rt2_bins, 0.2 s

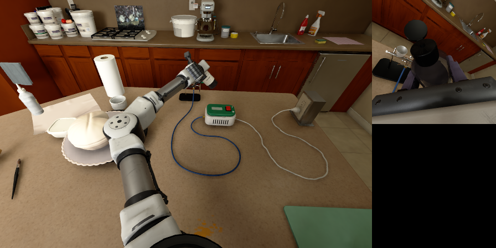R 1069 -79 1116, 91 -23 -36, 10 -70 71, 53. Base. Head 0 42. Camera 254 0 1477, 74 0 -67, 0 -100 0

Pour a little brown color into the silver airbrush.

0 138 123 123 102 133 132 138 128 128 128 128 128
